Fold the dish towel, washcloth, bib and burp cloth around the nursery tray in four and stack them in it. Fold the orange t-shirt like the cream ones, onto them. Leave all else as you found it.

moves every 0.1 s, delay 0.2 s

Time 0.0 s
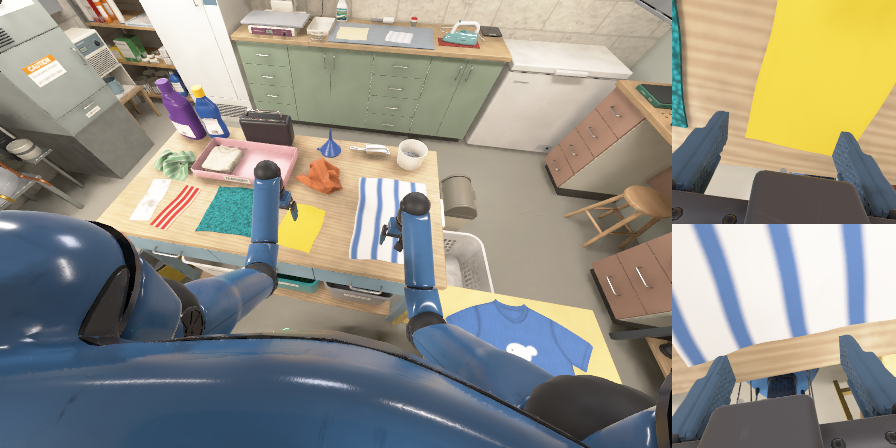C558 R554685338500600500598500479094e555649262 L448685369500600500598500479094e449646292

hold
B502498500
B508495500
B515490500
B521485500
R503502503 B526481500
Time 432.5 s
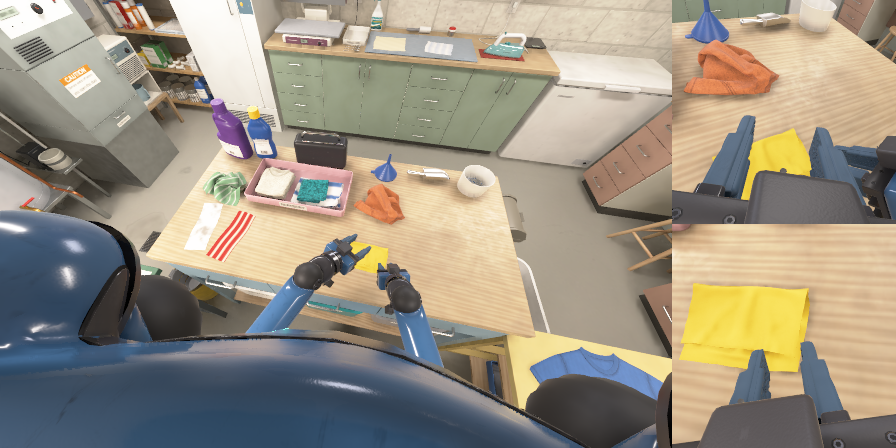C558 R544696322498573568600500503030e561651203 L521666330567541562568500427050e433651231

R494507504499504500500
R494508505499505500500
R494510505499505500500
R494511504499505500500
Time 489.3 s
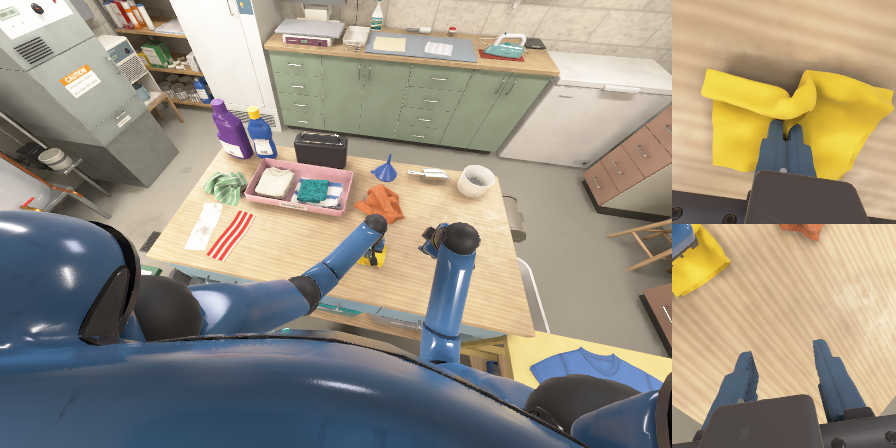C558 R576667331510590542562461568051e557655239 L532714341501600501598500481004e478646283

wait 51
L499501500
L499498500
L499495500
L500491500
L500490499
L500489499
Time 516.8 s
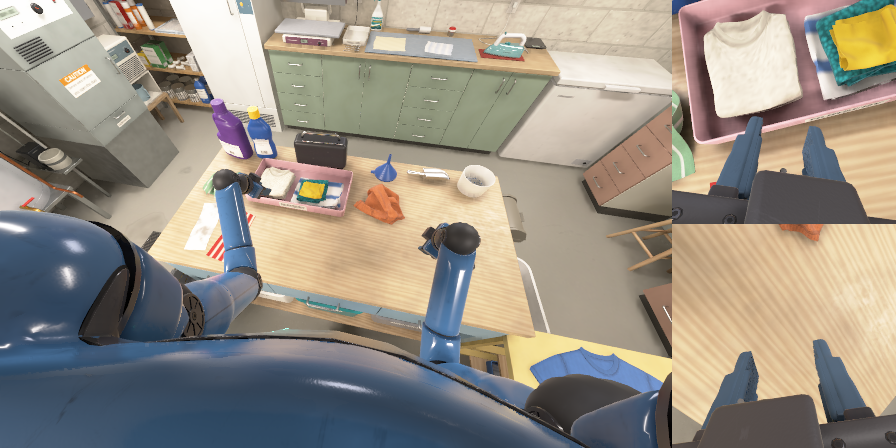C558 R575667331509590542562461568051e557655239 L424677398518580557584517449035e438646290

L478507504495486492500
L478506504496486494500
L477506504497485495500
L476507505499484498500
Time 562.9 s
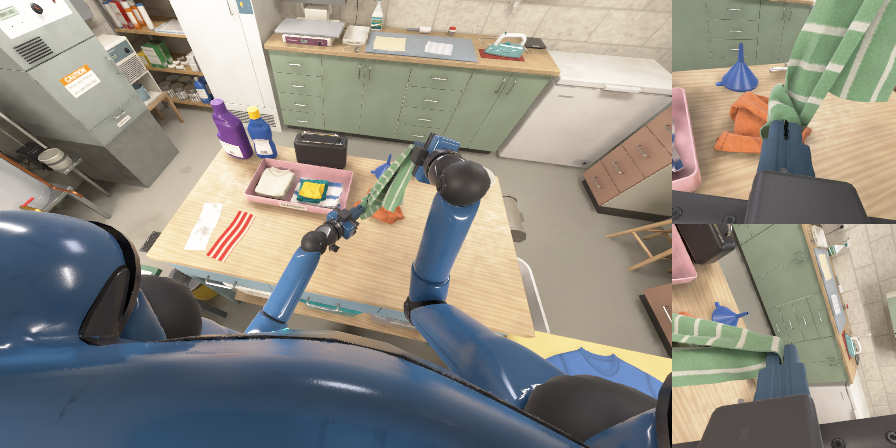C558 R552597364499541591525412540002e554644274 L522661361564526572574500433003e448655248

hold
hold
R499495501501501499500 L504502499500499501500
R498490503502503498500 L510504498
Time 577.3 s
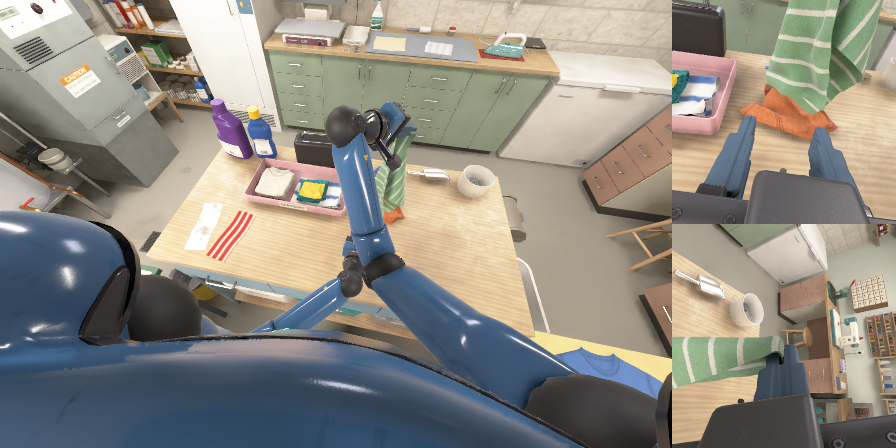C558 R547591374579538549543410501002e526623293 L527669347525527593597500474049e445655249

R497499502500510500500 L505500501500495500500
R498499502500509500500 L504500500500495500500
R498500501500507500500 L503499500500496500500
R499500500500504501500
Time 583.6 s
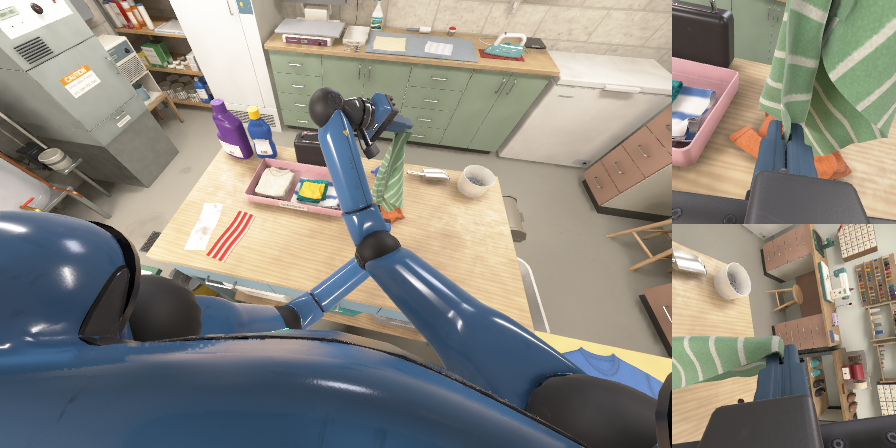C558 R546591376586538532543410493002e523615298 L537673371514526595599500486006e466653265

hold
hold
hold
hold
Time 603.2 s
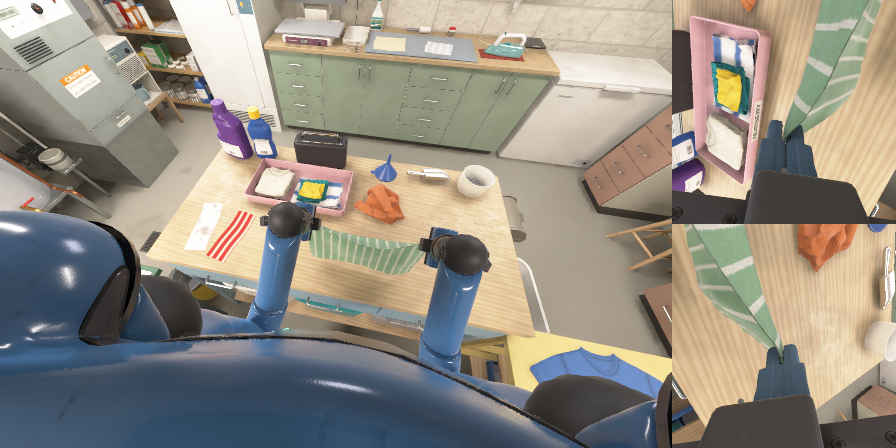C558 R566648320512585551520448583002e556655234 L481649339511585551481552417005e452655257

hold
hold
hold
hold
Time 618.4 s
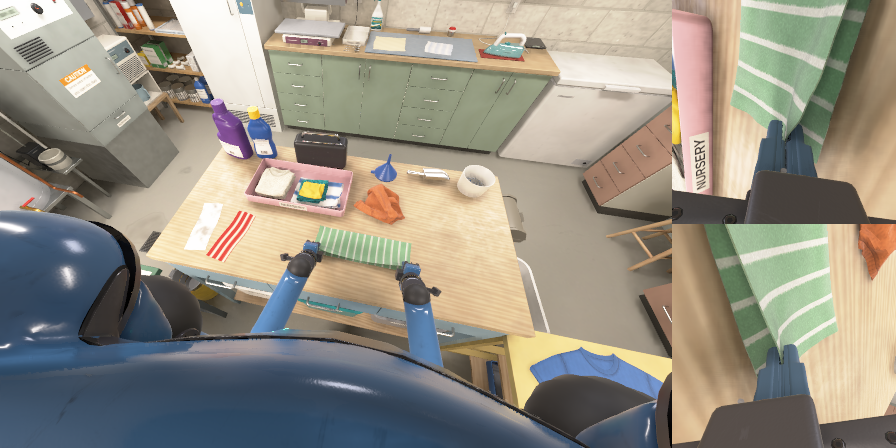C558 R568711329516570570516428568002e554653210 L480711351515570570484572432005e444653236

hold
hold
hold
hold
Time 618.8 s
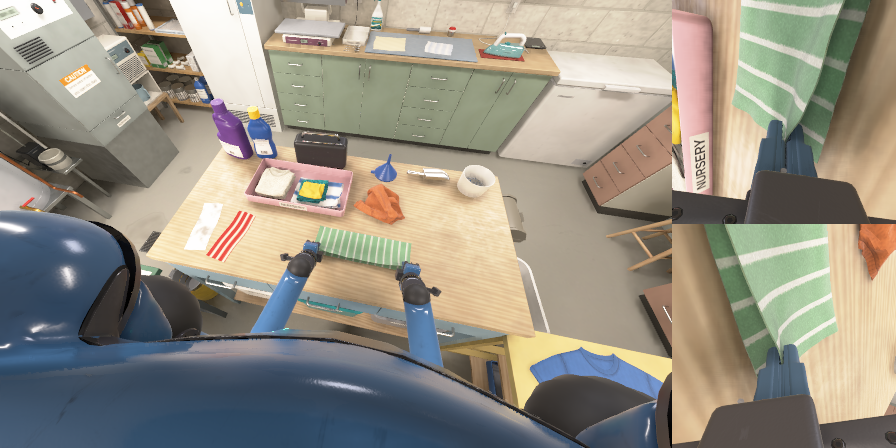C558 R568711329516570570516428568002e554653210 L480711351515570570484572432005e444653236

hold
hold
hold
R501498501500500500512 L500498501500500500510
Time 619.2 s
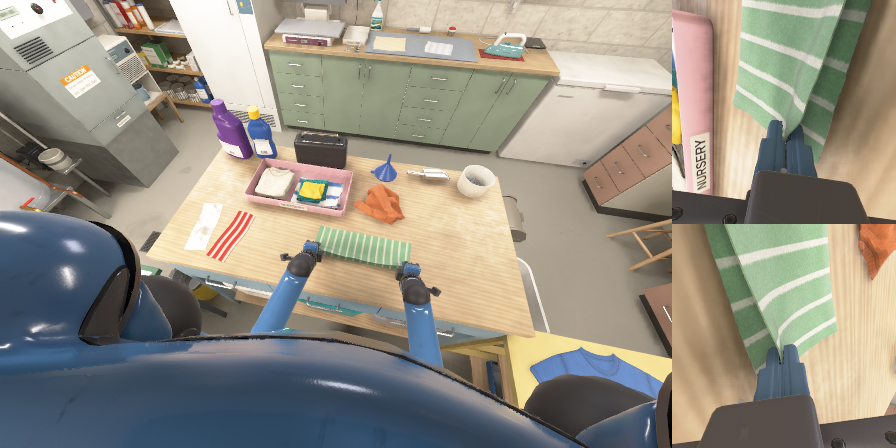C558 R568711329516570570516428568002e554653210 L480711351515570570484572432005e444653236

R501497503500500500520 L500497503501500500517
R501496504 L501497504
R501496503 L501496503
R500495499 L500494499
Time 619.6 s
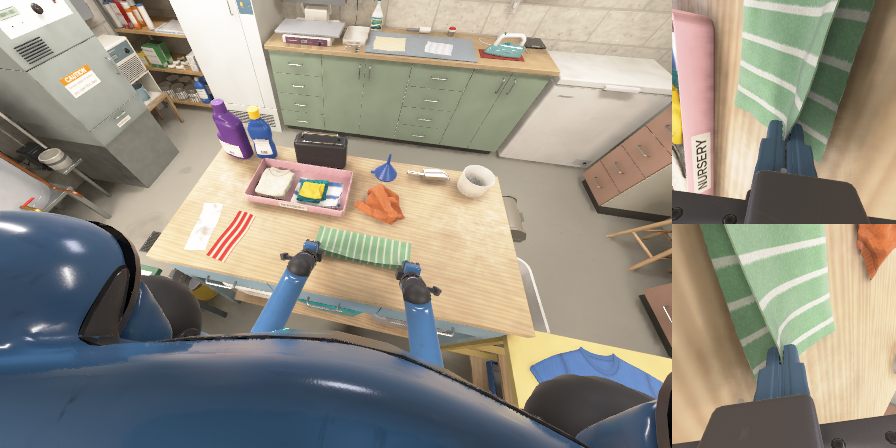C558 R568710330516570570516428568006e554653211 L480711351515569570484572432005e444654237

R499493494 L498493494500500500500
R498491490 L498491490
R497490490 L498490489
R497490490 L497490489
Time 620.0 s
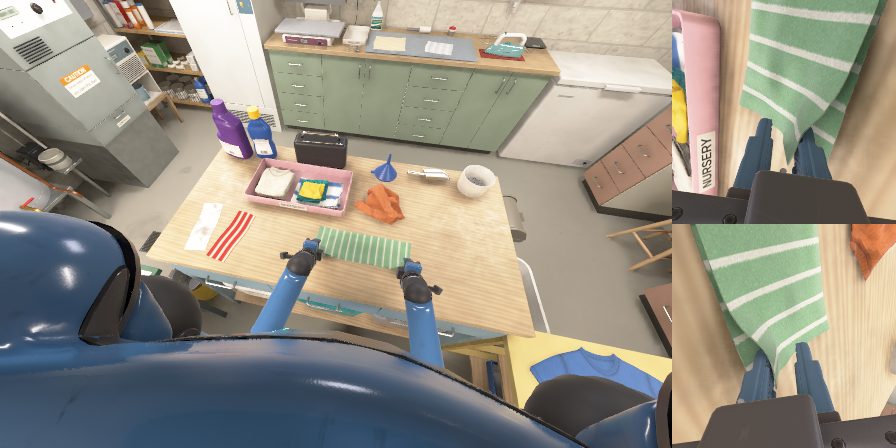C558 R568707328516570570516428568022e554652208 L480707349515570570484572432022e443653234

R498490490 L497490490
R498491491 L498491491
R498493493 L499492494
R499496496 L499496496
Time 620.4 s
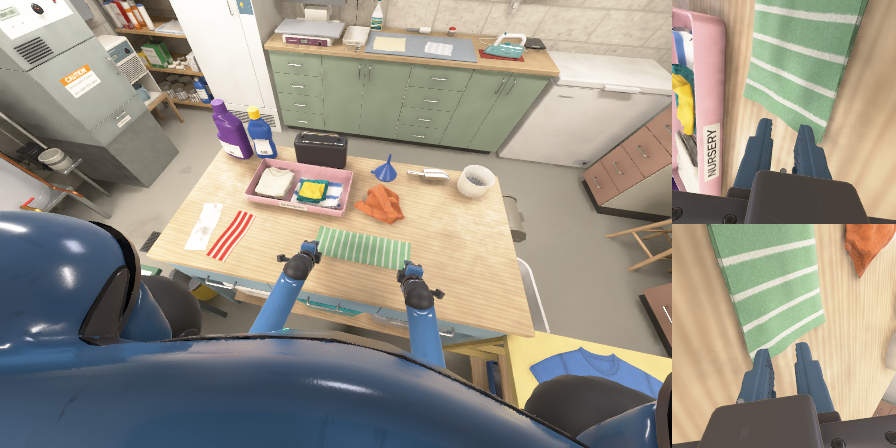C558 R567703325516570570516428568022e554651204 L479703346515570570484572432022e441652230

R500499499
hold
hold
hold
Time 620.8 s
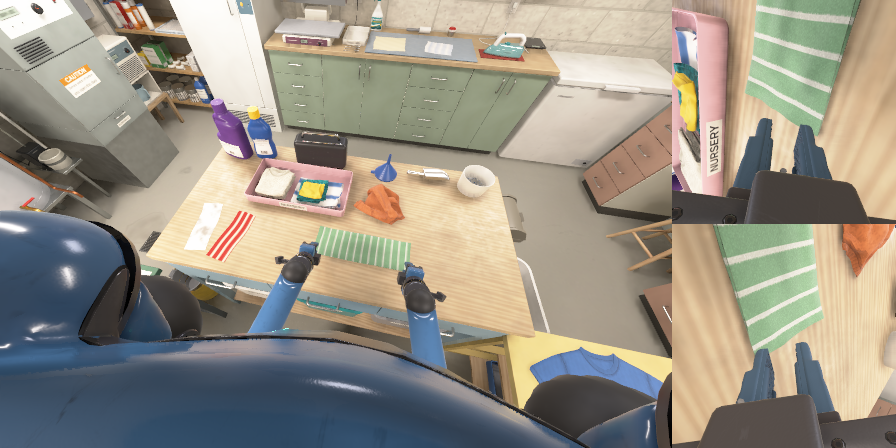C558 R567701323516570570516428568022e554651203 L479702344515570570484572432022e441651229

hold
L500500501
hold
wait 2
L504497501498495498503
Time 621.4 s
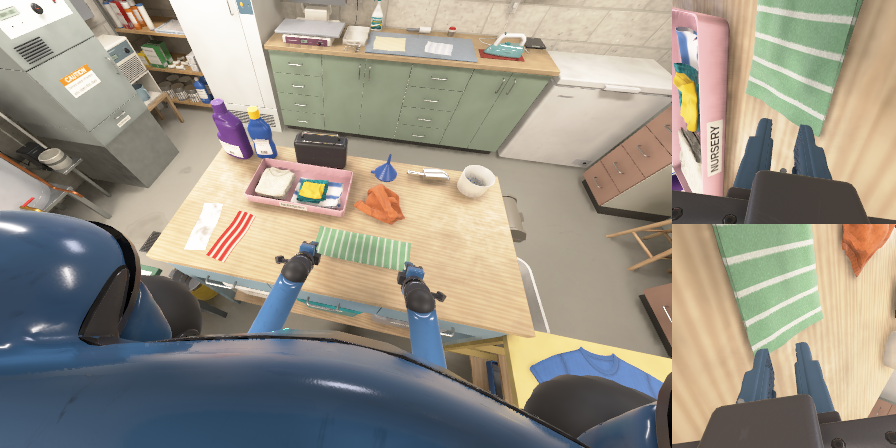C558 R567701323516570570516428568022e554651203 L479702344515569570484572432022e441652229

L508494502495490497505
L512493502494488496500
L513493503493486496507
L514494503492485495500
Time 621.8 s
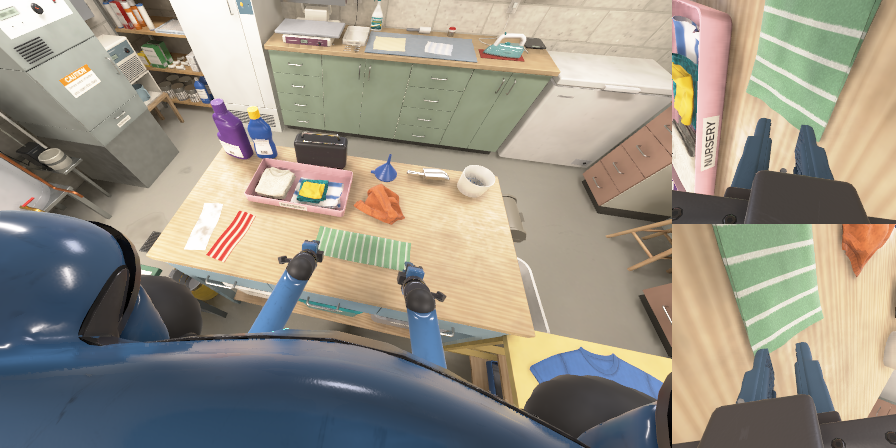C558 R567701323516570570516428568022e555651203 L483700345509574567499567426031e441653234

L515494503492485495503
L515495502492485495500
L515496502492485495504
L515497502492485495500
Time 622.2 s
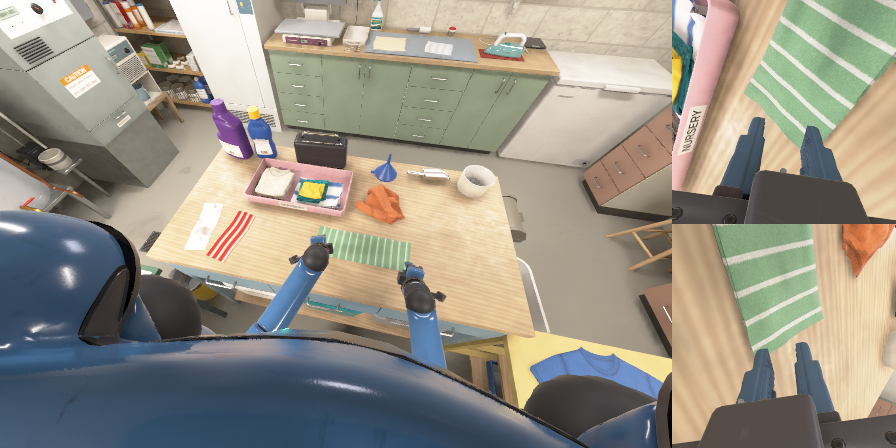C558 R567702323516570570516428568022e554651203 L489697346500581558522557421038e444655244

L516498502492484495503
L516498502492484495500
L516499502492485495503
L517499502492485495500
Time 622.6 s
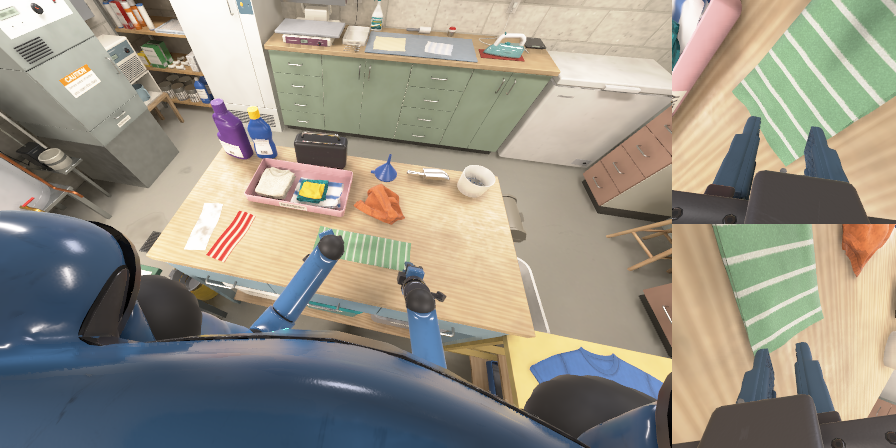C558 R567701323516570570516428568022e554651203 L495697347494587549543547423041e452655255

L517500501492485495503
L517501501492485495500
L518502502492485495500
L518503502492485495500
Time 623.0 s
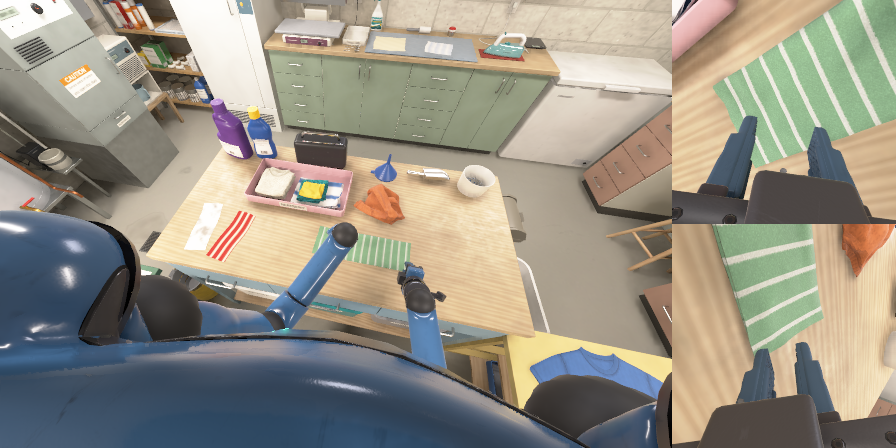C558 R567701323516570570516428568022e554651203 L504697348491593534566532432047e459654264

L518504501492485495505
L519505501492484495500
L520506501492484494500
L520507501492485494500
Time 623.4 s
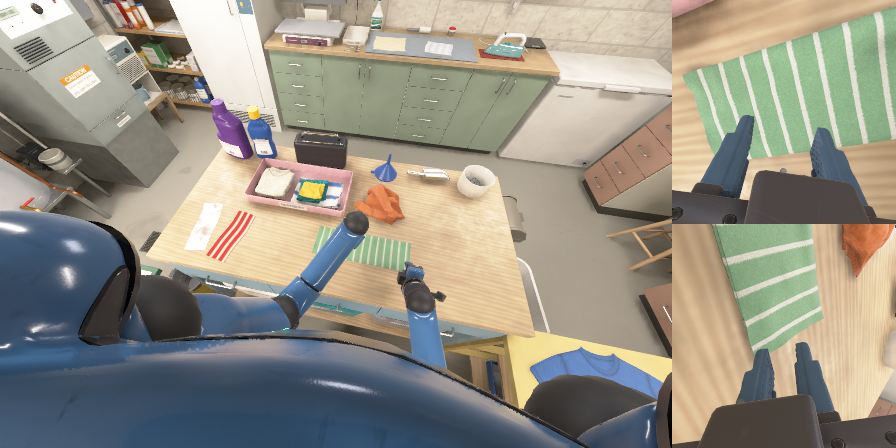C558 R567701323516570570516428568022e554651203 L512699349491598520583519447052e467651274

L519508501492485495504
L519508501493485495500
L518508501493486495500
L517508501494488495500
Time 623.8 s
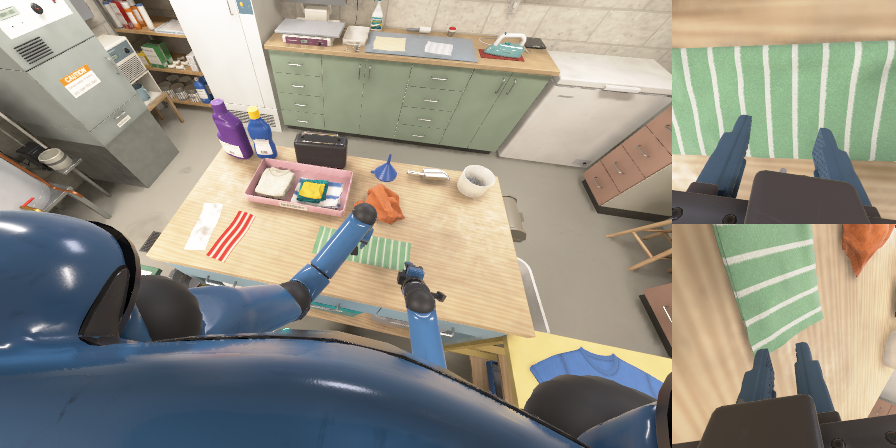C558 R567702323516570570516428568022e554651203 L521703349496600507594507467056e473647281

L514508501495490496500
L508508501497494498500
L502508501
L500510500
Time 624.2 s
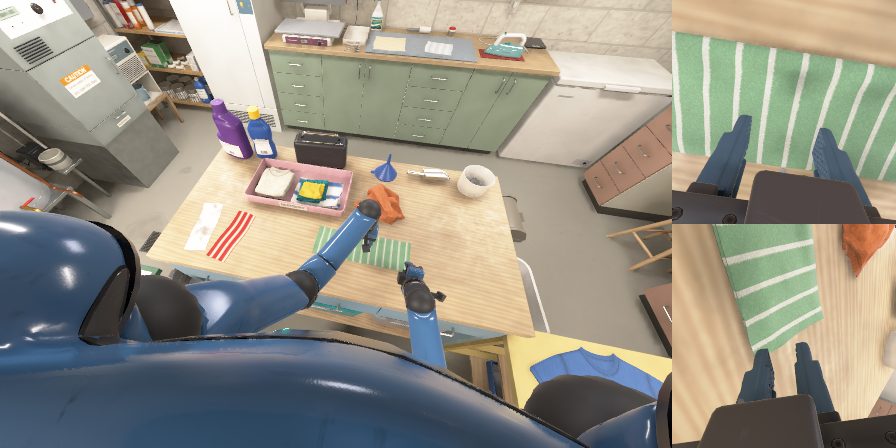C558 R567702323516570570516428568022e554651203 L526706349499600500598501478056e477644286

L500512500
L500513500
L499512500
L499510500
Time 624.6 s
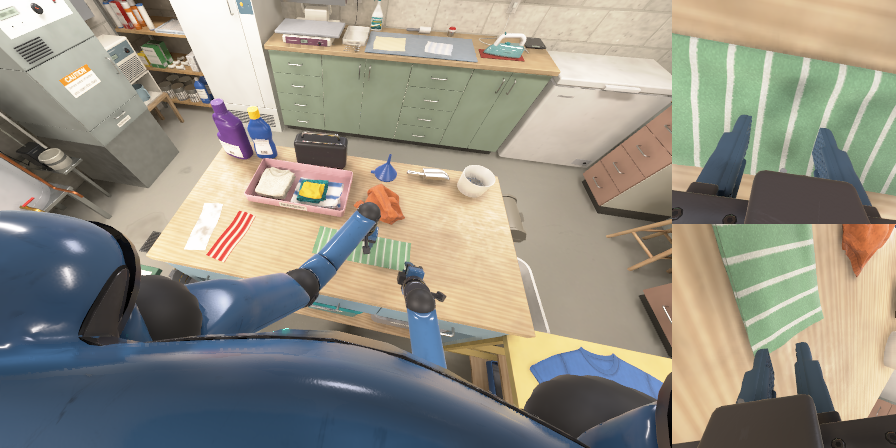C558 R567701323516570570516428568022e554651203 L526712350499600500598501478056e477644287

L500509500
L500505500
L499504499500500500503
L499504499500500501503
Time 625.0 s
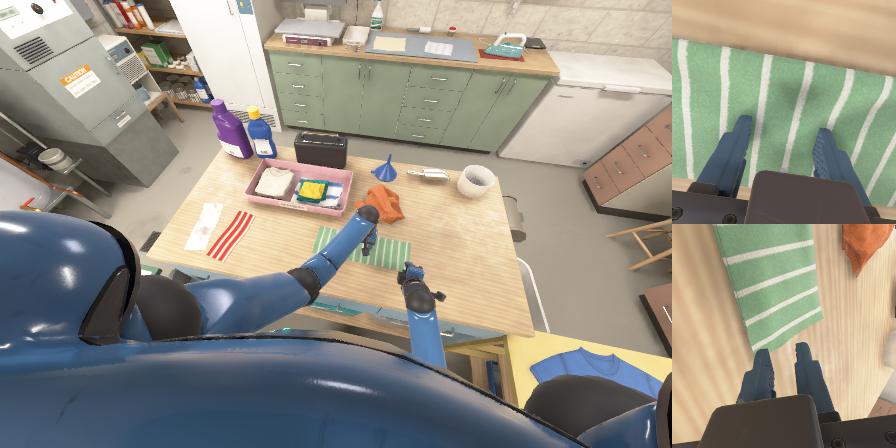C558 R567701323516569570516428568022e555651203 L526714350500600501598500478056e477644288

L499504499499500501503
L499504499499500500503
L499504499500500500500
hold
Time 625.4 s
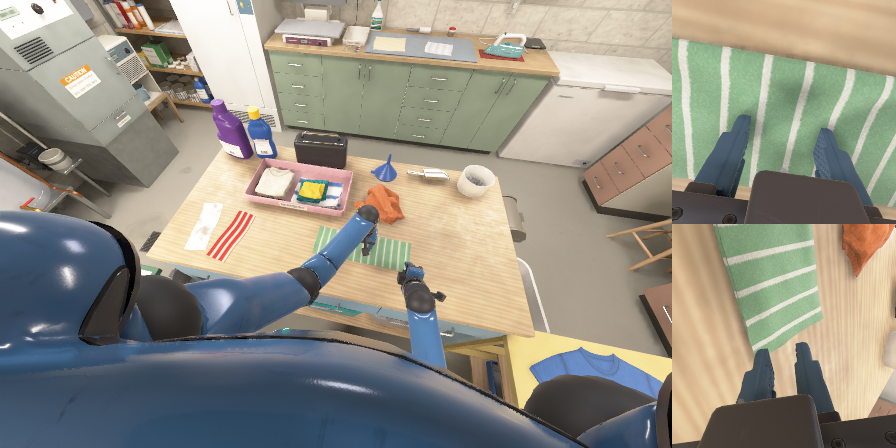C558 R567702323516570570516428568022e555651203 L526714350500600500598500478058e477644288

hold
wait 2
L500504499500500501494
hold
hold
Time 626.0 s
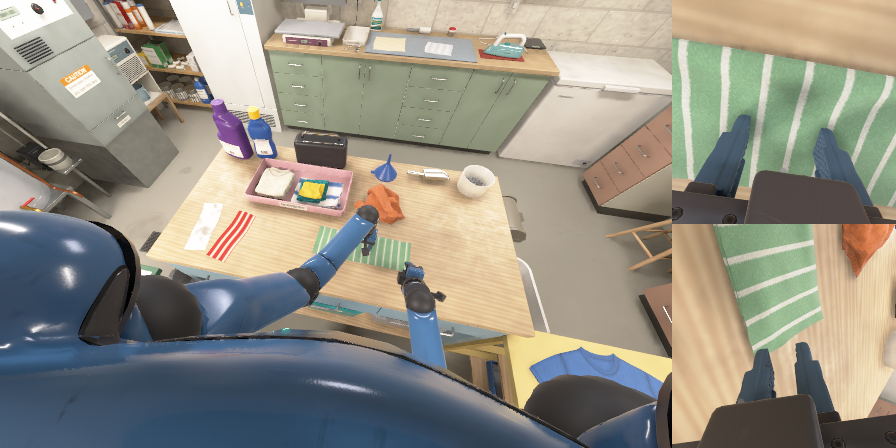C558 R567701323516570570516428568022e555651203 L526714350500600501598500478053e477644288

hold
L499504499500500500494
hold
hold
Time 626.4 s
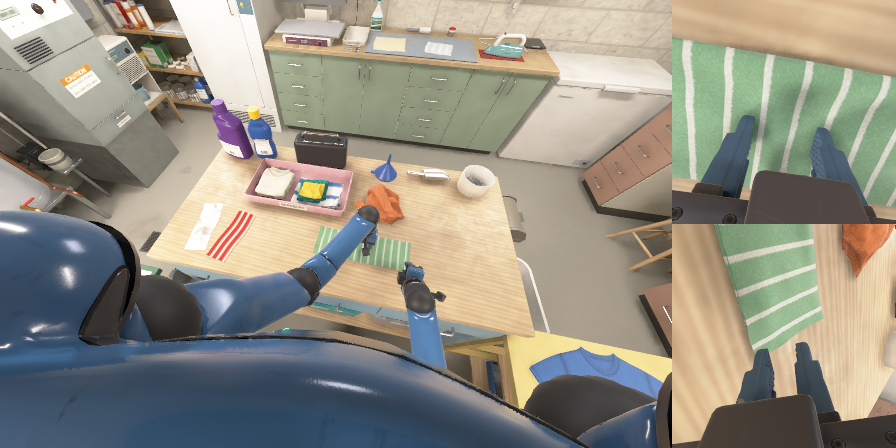C558 R567701323516570570516428568022e554651203 L526714350500600501598500478046e477644288

hold
L498504499499500501494
hold
hold
hold
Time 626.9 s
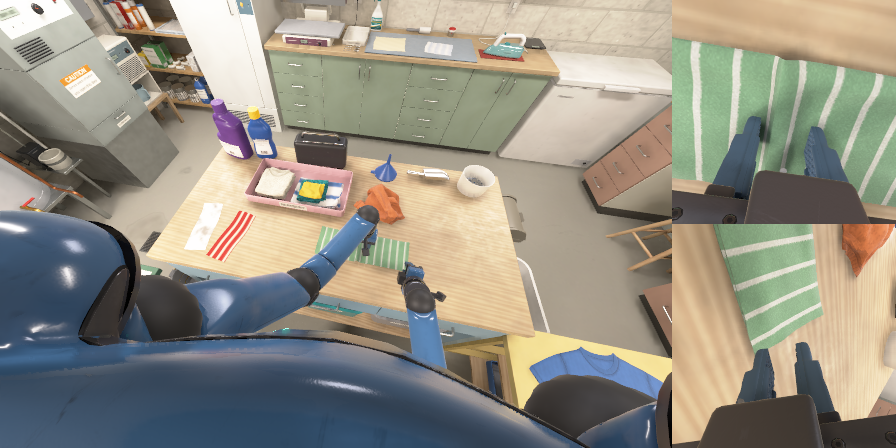C558 R567701323516570570516428568022e554651203 L526714350500600501598500478041e477644288

L499504499500500500494
hold
hold
hold
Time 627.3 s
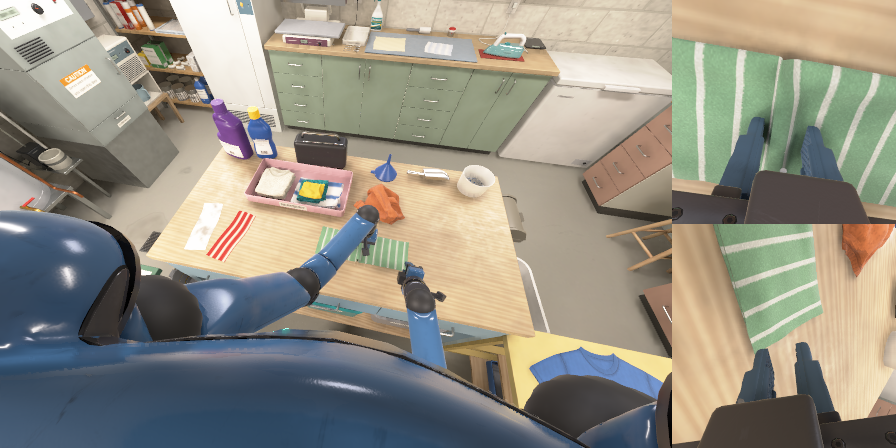C558 R567701323516570570516428568022e555651203 L526714350500600501598500478035e477644288

L498504499500500501494
hold
hold
hold
L499504499499500500493
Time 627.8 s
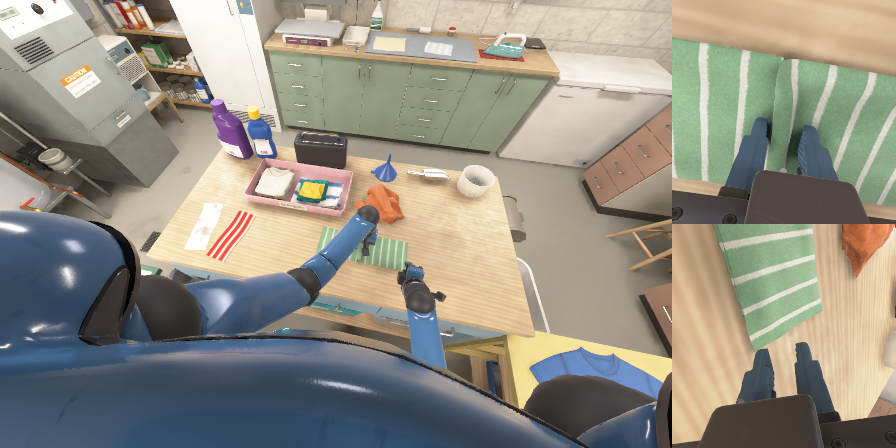C558 R567701323516570570516428568022e554651203 L526714350500600501598500478030e477644288

hold
L499504499500500501500
hold
L499504499500500500494
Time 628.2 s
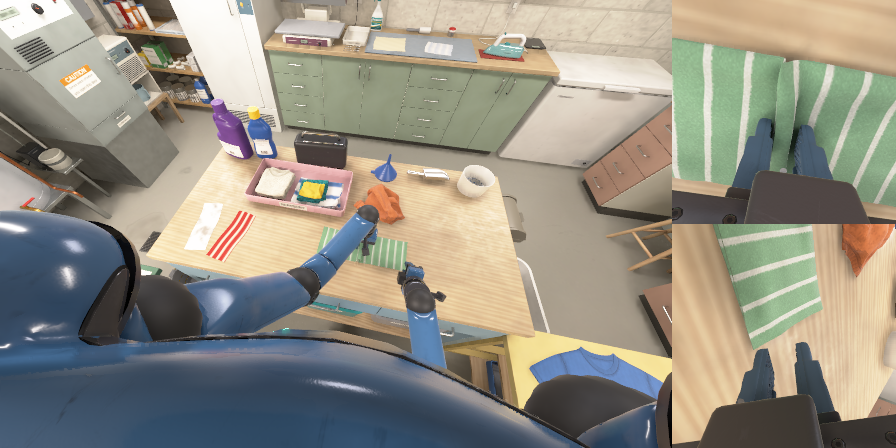C558 R567701323516570570516428568022e555651203 L526714350500600501598500478023e478644288

hold
hold
hold
L498504499500500501493
hold
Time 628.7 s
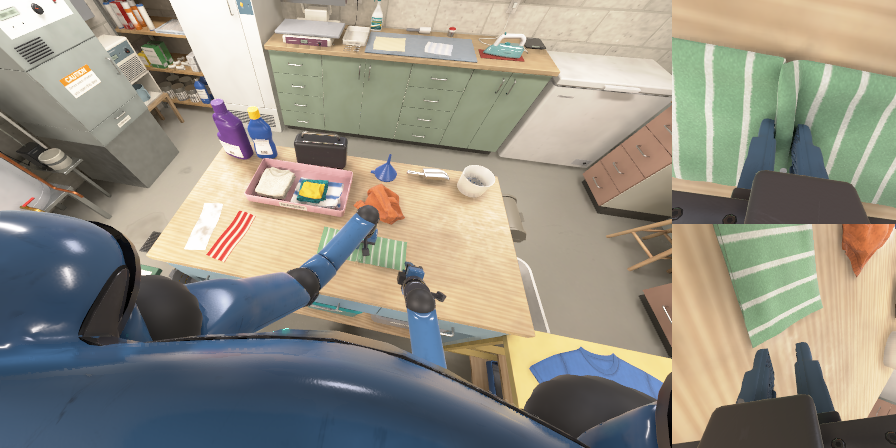C558 R567701323516570570516428568022e554651203 L526714350500600501598500478018e477644288

hold
hold
L499504499499500500493
L499504499499500500493
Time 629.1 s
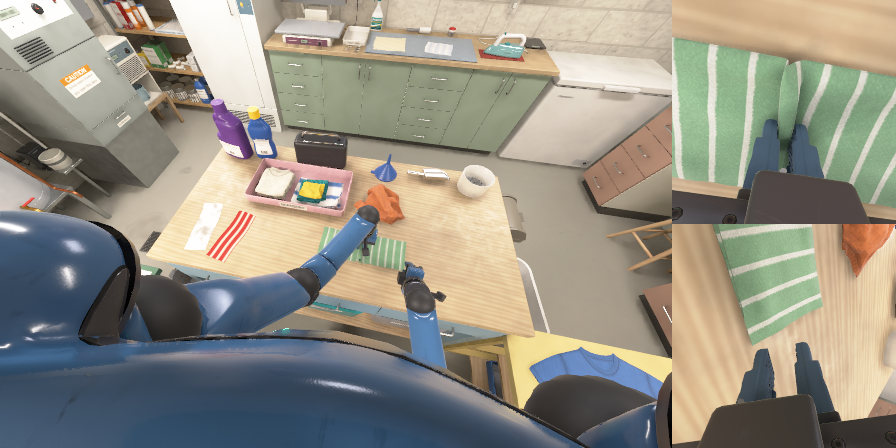C558 R567701323516570570516428568022e554651203 L526714350500600501598500478013e477644287

L500504499500500500494
L500504499500500500494
L500504499500500500494
hold
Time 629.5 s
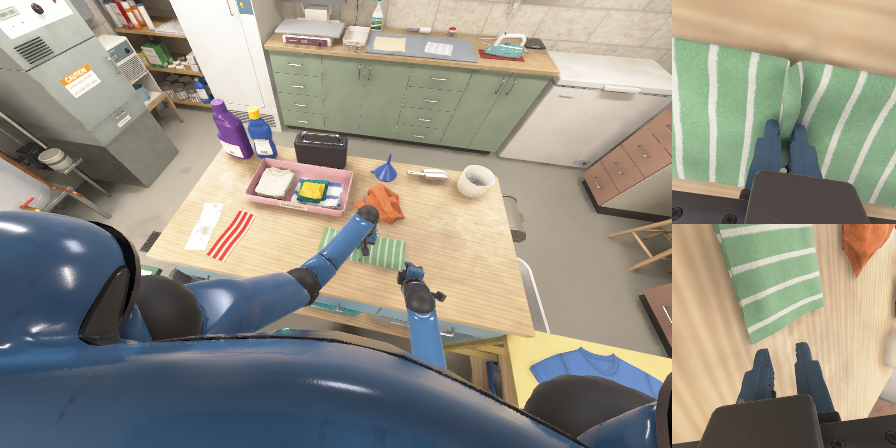C558 R567701323516570570516428568022e555651203 L526714350500600501598500479011e477644288

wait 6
L500500499
L500495499
L500489500
L500486500
L500485499
L500485499
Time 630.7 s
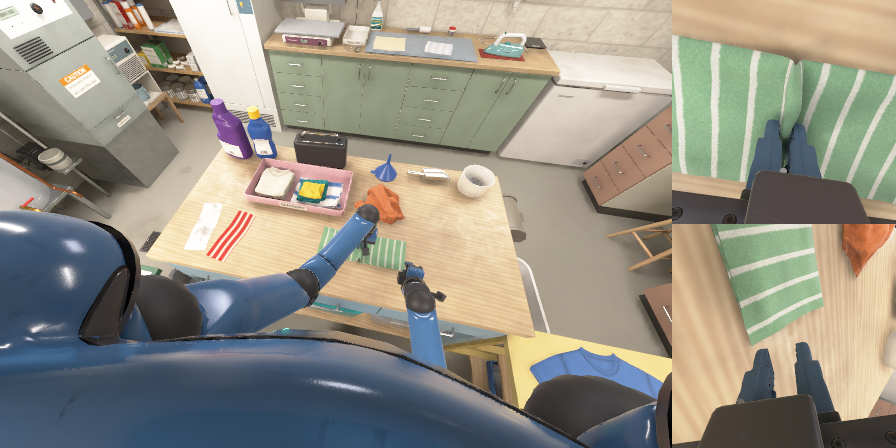C558 R567701323516570570516428568022e554651202 L526711350500600501598500479010e476644286

L500487500
L500490500
R500500500 L500494500
hold
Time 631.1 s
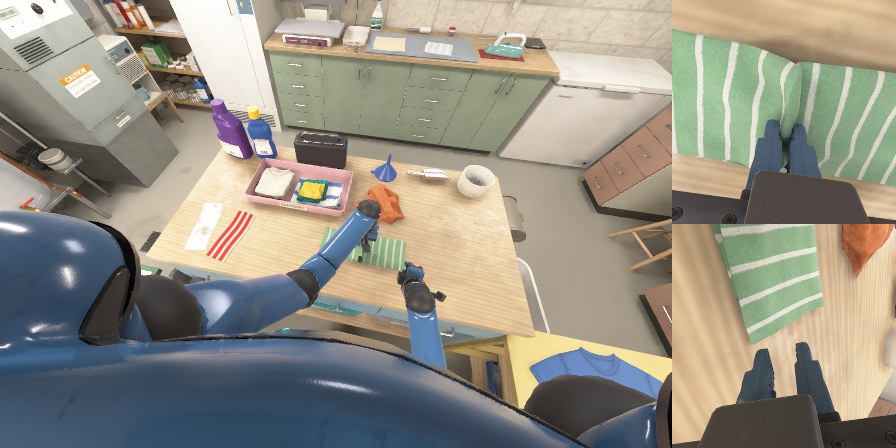C558 R567701323516570570516428568022e554651203 L526705350500600501598500478010e477644286

hold
hold
L500503500
L499506500
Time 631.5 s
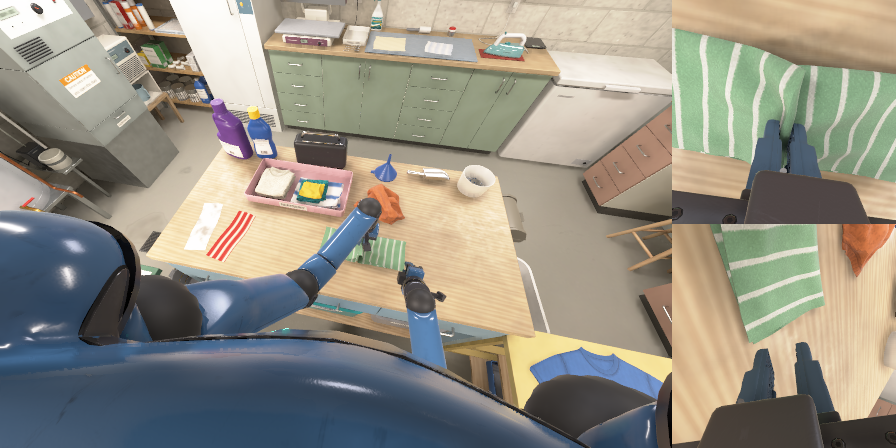C558 R567701323516570570516428568022e554651203 L526704350500600501598500478010e476644286

L499507500
L499508499
L499507499
L499507500500500500510
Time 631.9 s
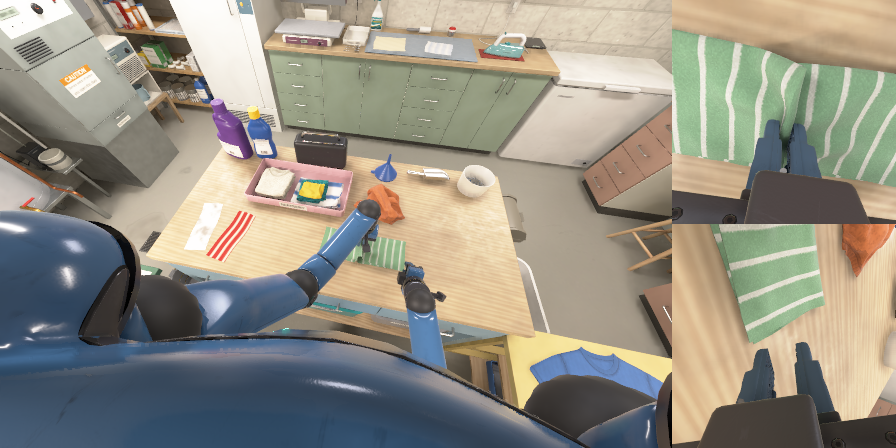C558 R567701323516570570516428568022e554651203 L526707349500600501598500478010e476644286

L499507500500500500508
L500507499500500500518
L500507499
L499507499500500500519
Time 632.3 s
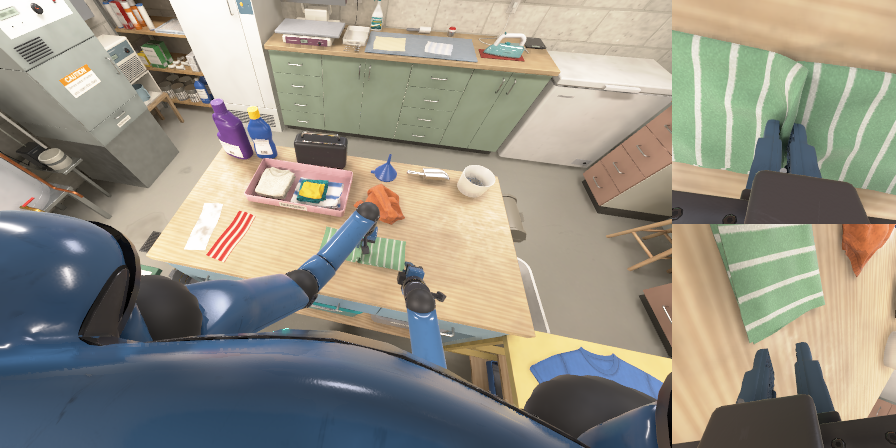C558 R567701323516570570516428568022e554651203 L525711349500600501598500479018e476644286

L499505499
L500505498500500500506
L500504498
hold
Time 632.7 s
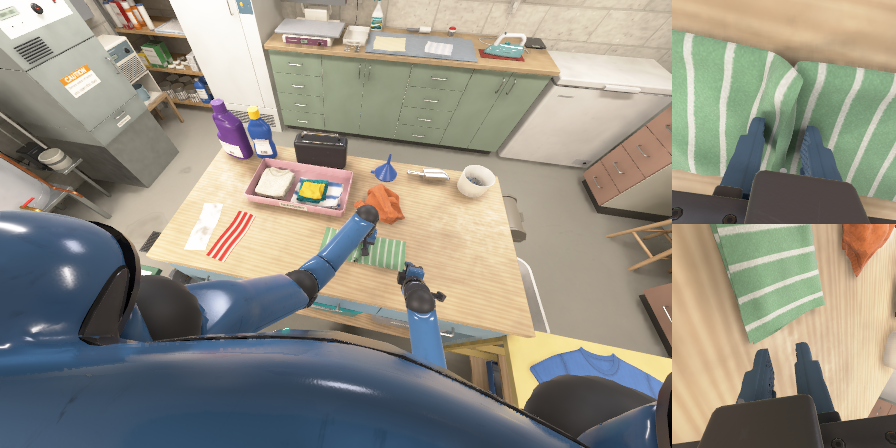C558 R567701323516570570516428568022e554651203 L525713349500600501598500479036e476645286

L500502499
L500501500
hold
hold
L500502500
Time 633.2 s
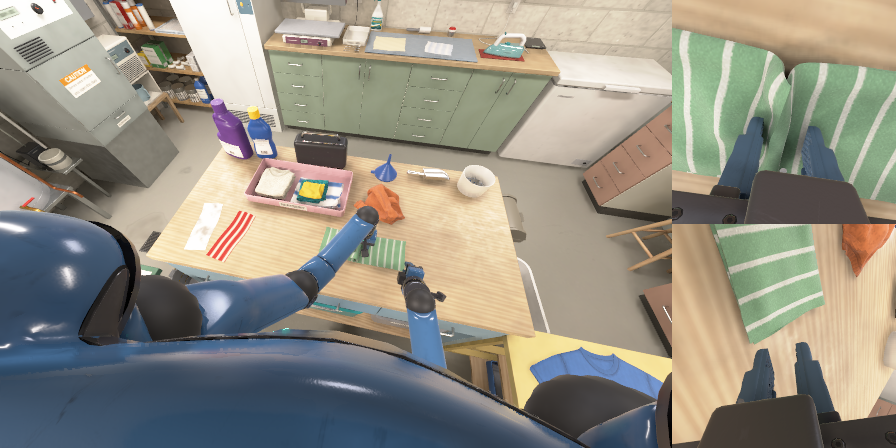C558 R567701323516570570516428568022e554651203 L525714349500600501598501479036e476645286

L500504500500500500494
hold
L500503500500500500493
hold
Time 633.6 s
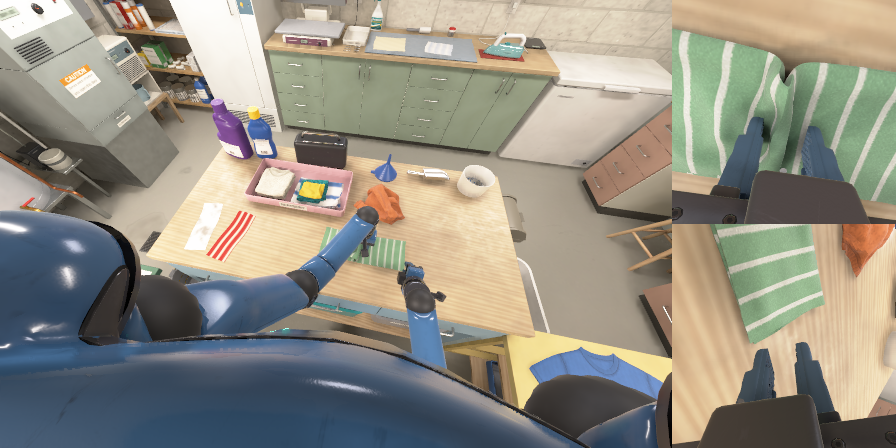C558 R567701323516570570516428568022e555651203 L525714349499600501598501479036e477644287

hold
L500503500500500499494
hold
hold
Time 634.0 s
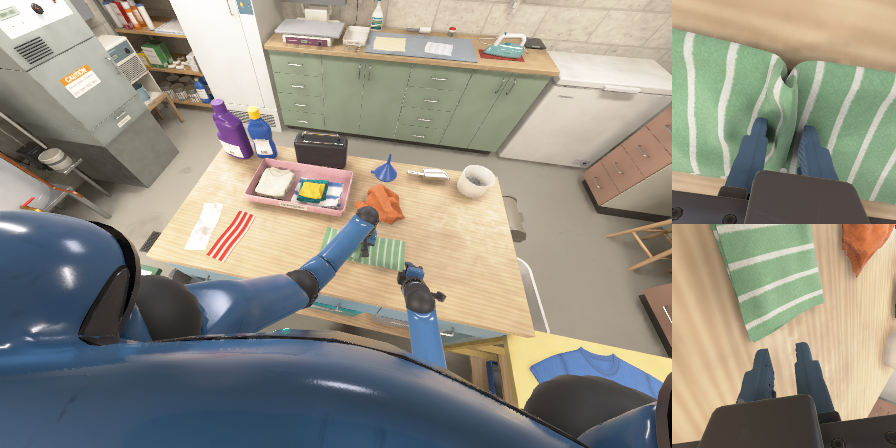C558 R567701323516570570516428568022e555651203 L525714349500600501598500479024e476645286

hold
L500503500500500500493
hold
hold
hold
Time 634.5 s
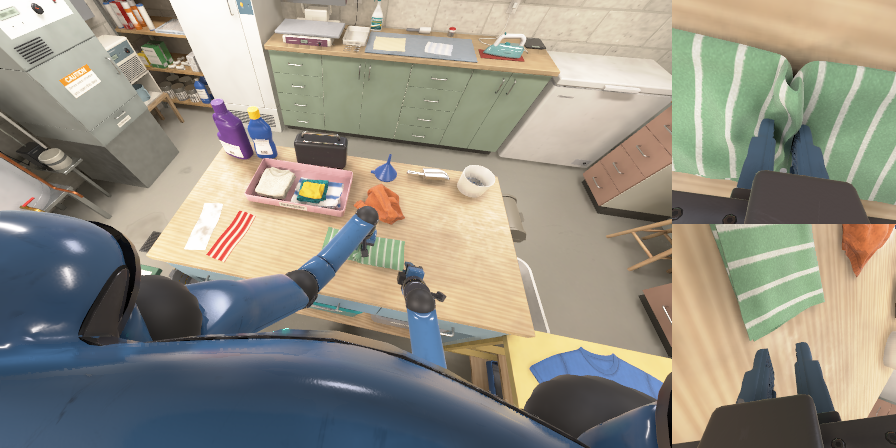C558 R567701323516570570516428568022e555651203 L525714349499600501598501479018e477644286

L501503499500500500493
hold
hold
hold
L500503500500500499493
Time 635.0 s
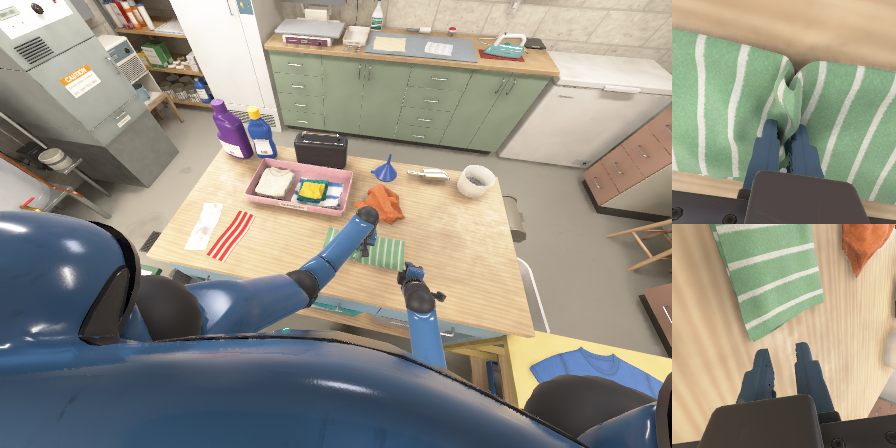C558 R567701323516570570516428568022e555651203 L525714349499600501598501479013e477644286

L500503500500500499493
hold
L500504499
hold
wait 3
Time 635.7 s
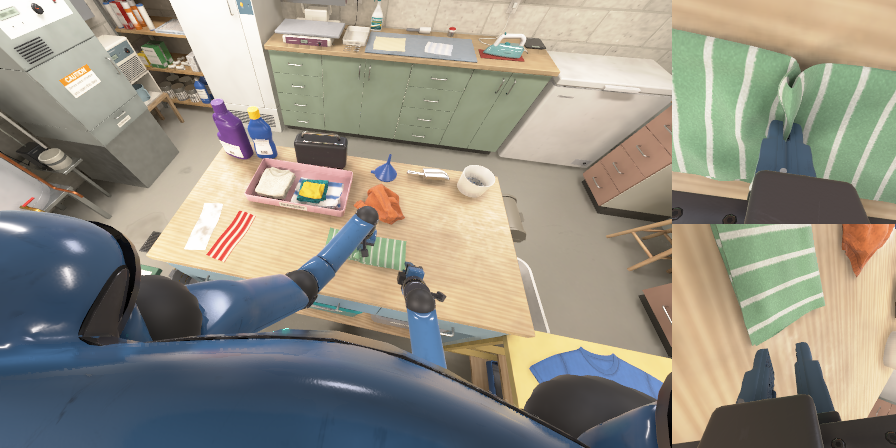C558 R567701323516570570516428568022e555651203 L525714349500600501598500479004e476645286

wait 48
L500500499
L500496499
L500492500
L500488500
L500486500
L500486499
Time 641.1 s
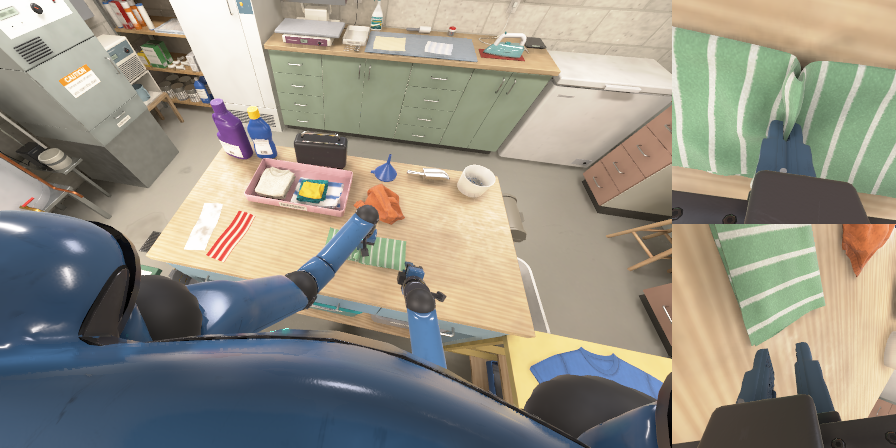C558 R567701323516570570516428568022e554651202 L525711348500600501598500479004e476645285

L500487500
L500488500
L500489500
L501491500
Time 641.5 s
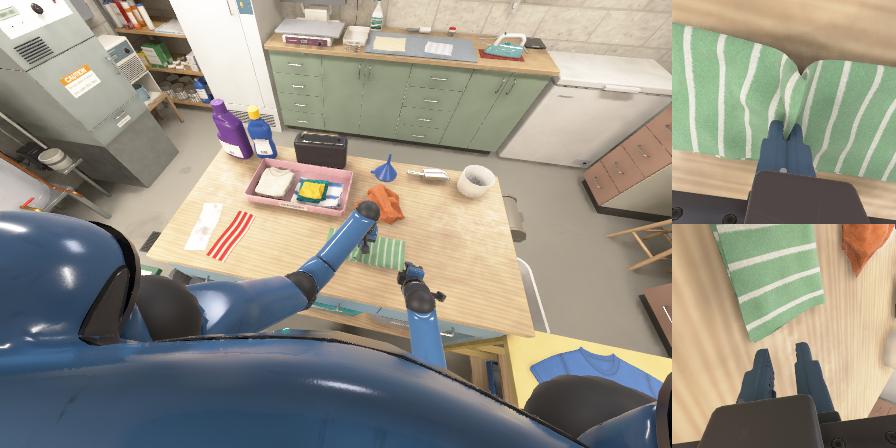C558 R567701323516570570516428568022e554651203 L525705348500600501598500479004e476645285

L500495500
hold
L500500500
hold
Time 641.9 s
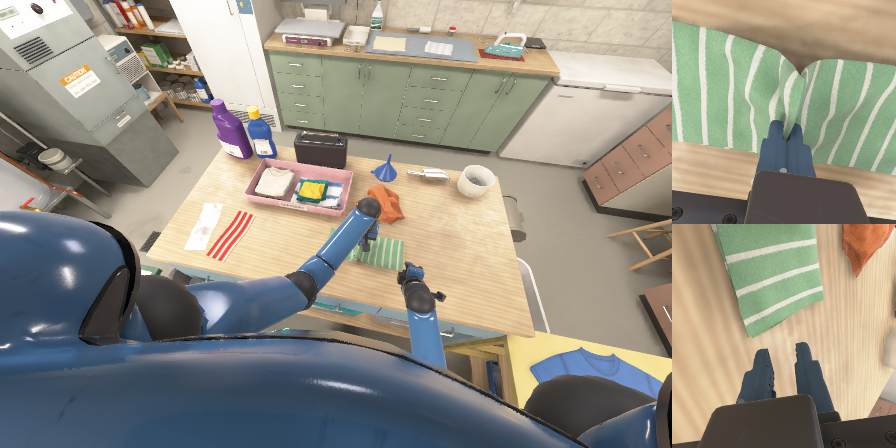C558 R567701323516570570516428568022e554651203 L525702348500600501598500479004e476645285

hold
L500503500
L500506500
L499508500
L499509500
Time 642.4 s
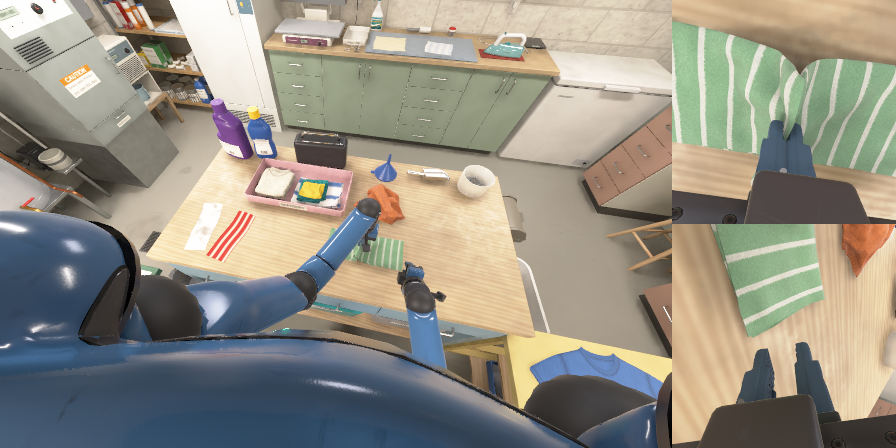C558 R567701323516570570516428568022e554651203 L525704348500600501598500479004e476645285

L499511500
L500511501
L500511501
L499511500
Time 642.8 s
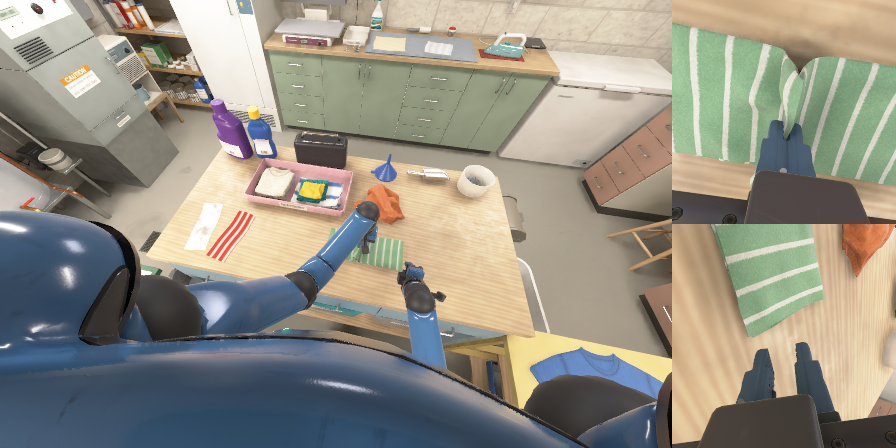C558 R567701323516570570516428568022e554651203 L525709349500600501598500479004e476645285

L499511500
L499510500
L500508500
L500507500
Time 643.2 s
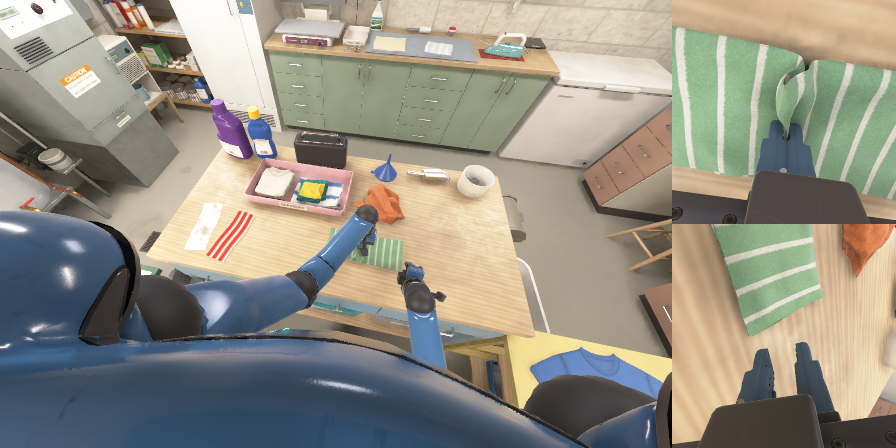C558 R567701323516570570516428568022e554651203 L525713349500600501598500479004e476645286

L499506500
L499506500499500501510
hold
hold
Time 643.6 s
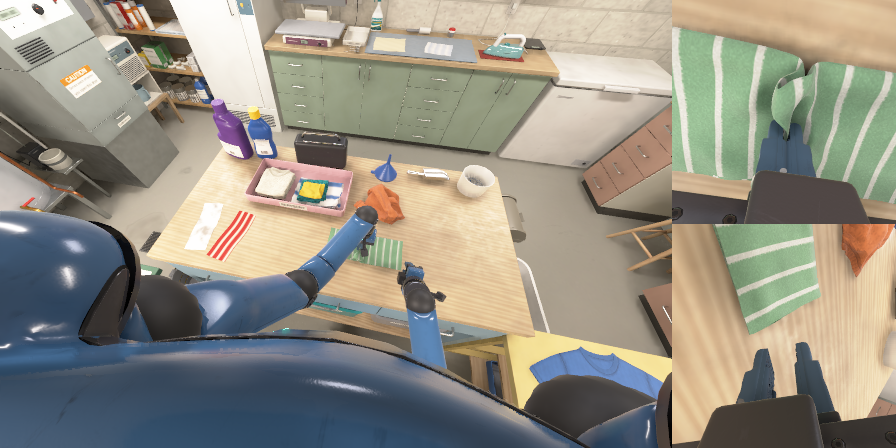C558 R567701323516569570516428568022e555651203 L525714350500600501598500479004e477644287

L499506500500500500500
hold
hold
L500506499500500500509
